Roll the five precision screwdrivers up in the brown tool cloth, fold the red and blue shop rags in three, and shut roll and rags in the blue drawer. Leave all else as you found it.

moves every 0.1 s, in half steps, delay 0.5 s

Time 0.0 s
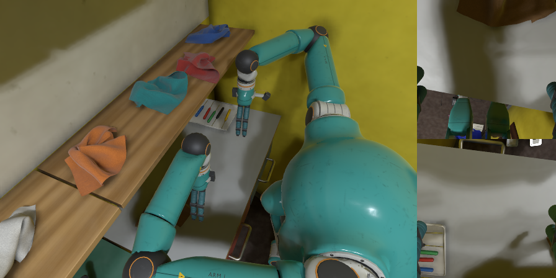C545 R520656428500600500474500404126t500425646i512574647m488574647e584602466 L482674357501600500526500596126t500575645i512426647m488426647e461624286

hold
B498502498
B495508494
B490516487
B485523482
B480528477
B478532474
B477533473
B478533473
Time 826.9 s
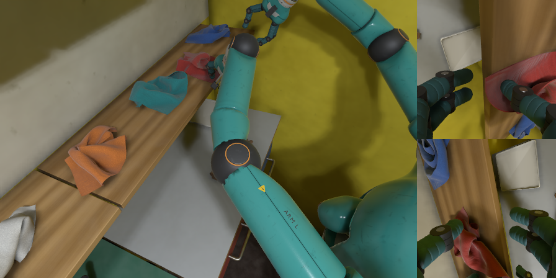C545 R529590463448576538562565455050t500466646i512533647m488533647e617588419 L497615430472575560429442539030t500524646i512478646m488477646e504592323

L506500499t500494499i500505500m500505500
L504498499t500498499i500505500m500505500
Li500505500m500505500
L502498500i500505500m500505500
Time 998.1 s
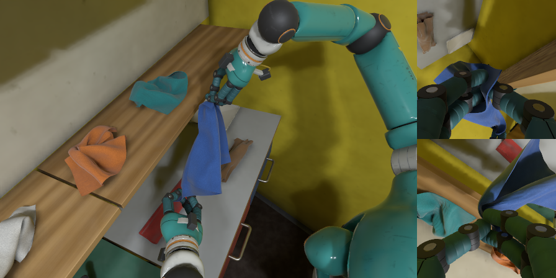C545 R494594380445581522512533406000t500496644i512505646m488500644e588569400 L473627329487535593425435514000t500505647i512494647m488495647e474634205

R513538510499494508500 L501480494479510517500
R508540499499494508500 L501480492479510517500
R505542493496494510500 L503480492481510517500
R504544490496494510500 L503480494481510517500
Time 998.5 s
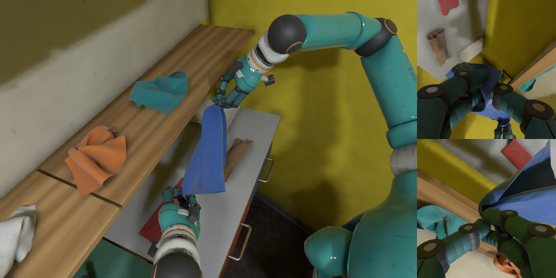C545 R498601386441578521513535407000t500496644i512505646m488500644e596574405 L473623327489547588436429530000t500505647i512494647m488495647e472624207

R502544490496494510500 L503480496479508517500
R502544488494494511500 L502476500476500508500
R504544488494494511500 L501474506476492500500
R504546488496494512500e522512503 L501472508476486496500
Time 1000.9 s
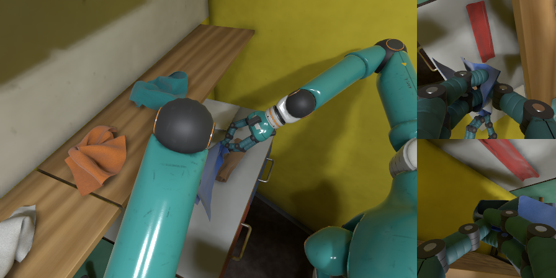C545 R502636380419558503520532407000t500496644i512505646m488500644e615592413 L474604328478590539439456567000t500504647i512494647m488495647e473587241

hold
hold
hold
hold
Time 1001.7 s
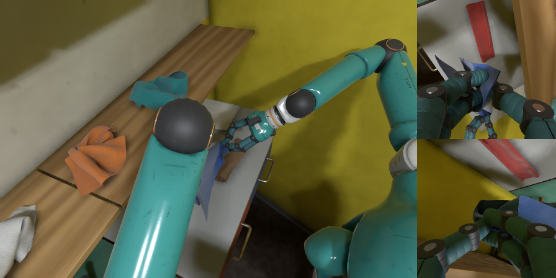C545 R502636380419558503520532407000t500496644i512505646m488500644e615592413 L474604328478590539439456567000t500504647i512494647m488495647e473587241

hold
hold
hold
hold
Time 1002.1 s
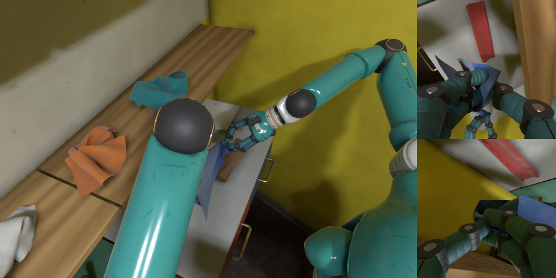C545 R502636380419558503520532407000t500496644i512505646m488500644e615592413 L474604328478590539439456567000t500504647i512494647m488495647e473587241

hold
R502500498498498502500 L499500506498502500500
R504502499493496505500t500506497i500494497m500499499 L498500512494502499500
R508504499491496507500t500491500i500508499m500512501 L499498518490504500500
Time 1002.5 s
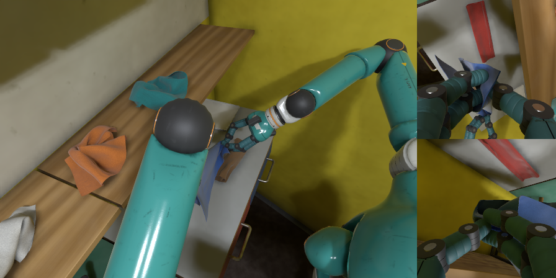C545 R502636380419558503520532407000t500496644i512505646m488500644e615592413 L474604328478590539439456567000t500504647i512494647m488495647e473587241

R511504498489494508500t500483501i500519500m500517501 L499498522490504500500
R511502498489494508500t500477502i500520500m500522502 L498498524489506502500
R509504495489494508500i500515501m500518502 L496498524488506502500
R507504493489492508500m500511501 L499498522489506502500e515480531
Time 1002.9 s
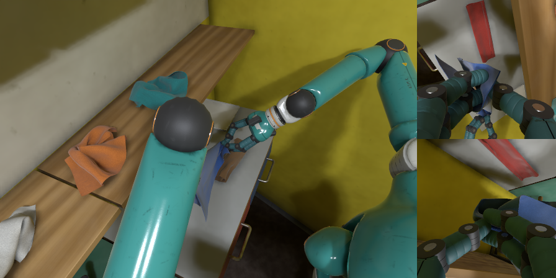C545 R502636380418558501520531407000t500496644i512505646m488500644e616592413 L473604328478590538440457567000t500504647i512494647m488495647e473587242

R506506491487492508500t500497500i500502500 L499498520492508501500e515478521
R504508488487492506500 L497498516493510503500e512482514
R503510484489492506500 L498498514495512503500e510488512
R501510484489492506500 L498498514495512503500e508492511
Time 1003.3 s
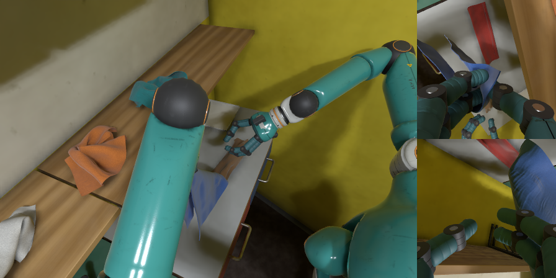C545 R504637379415553494522524406025t500478645i512522646m488518646e621594412 L473603333479593531443462573000t500504647i512494647m488495647e475585249

R501506482487490506500 L498498514495512503500
R501510484487490504500 L498502514496512501500
R501508484489492506500 L498498514497512504500
R501508484489492506500 L498498514497512504500
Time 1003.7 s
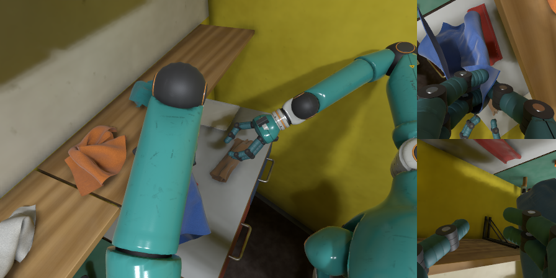C545 R505639377413547484527517405036t500473645i512526646m488526647e624595412 L472603337480594527448466578000t500504647i512494647m488495647e478581254

R503508484487492506500 L498498514495512503500
R502508486487492506500 L498498514495512503500
R502510486489490506500 L498500514495512503500
R500506488491492505500 L498500512498510502500
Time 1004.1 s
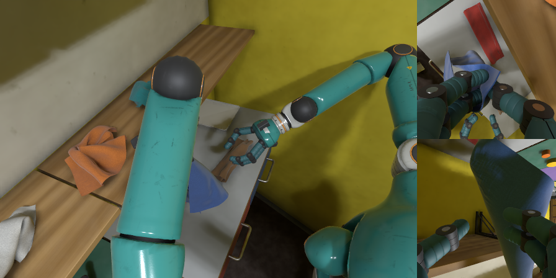C545 R505640373413542474533510406036t500472645i512526646m488526647e624596412 L472603340481595526456468584000t500504647i512494647m488495647e479580257

R500504490493496503500 L499500508498506502500
hold
hold
hold
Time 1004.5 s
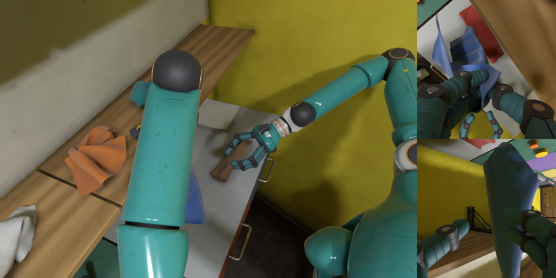C545 R505642369413535465538503408036t500472645i512526646m488526647e624600413 L471602343480595525464470588000t500504647i512494647m488495647e481579261

hold
hold
hold
hold
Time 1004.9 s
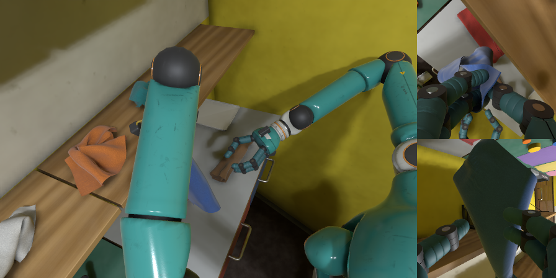C545 R505643367413532461541500409036t500472645i512526646m488526647e624602414 L471602344481595524468471590000t500504647i512494647m488495647e482579263

hold
hold
hold
hold
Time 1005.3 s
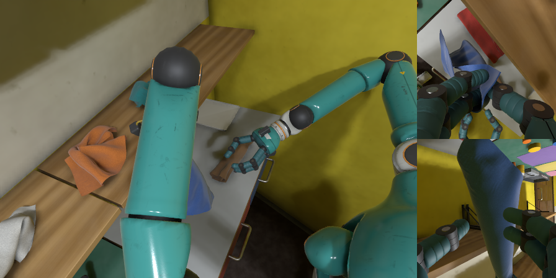C545 R505643367413532462541500409036t500472645i512526646m488526647e624602414 L471602344480595524468471590000t500504647i512494647m488495647e482579263

hold
hold
hold
hold
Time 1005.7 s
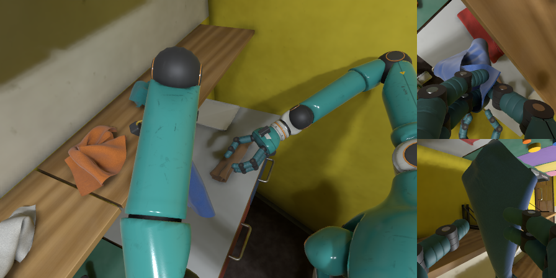C545 R505643367413532462541500409036t500472645i512526646m488526647e624602414 L471602344480595524468471590000t500504647i512494647m488495647e482579263

hold
hold
hold
hold
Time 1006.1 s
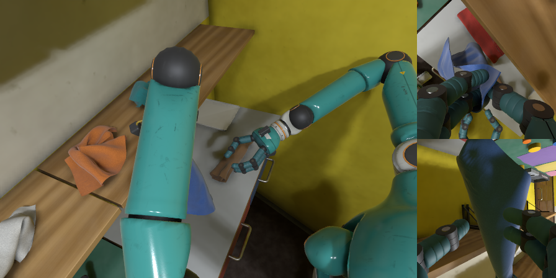C545 R505643367413532462541500409036t500472645i512526646m488526647e624602414 L471602344480595524468471590000t500504647i512494647m488495647e482579263

hold
hold
hold
hold
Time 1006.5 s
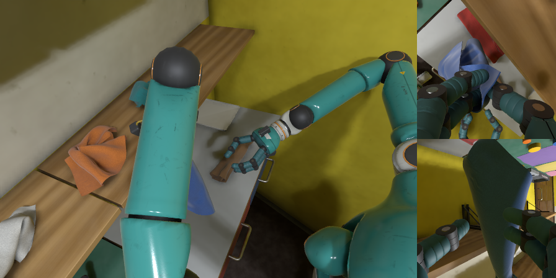C545 R505643367413532462541500409036t500472645i512526646m488526647e624602414 L471602344480595524468471590000t500504647i512494647m488495647e482579263

hold
hold
hold
hold
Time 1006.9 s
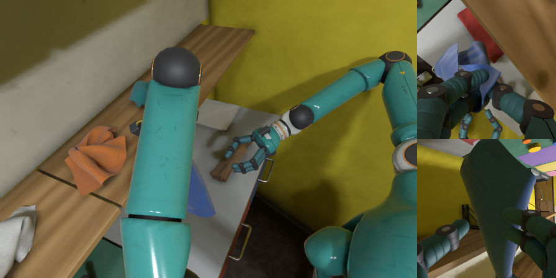C545 R505643367413532462541500409036t500472645i512526646m488526647e624602414 L471602344480595524468471590000t500504647i512494647m488495647e482579263

hold
hold
hold
hold
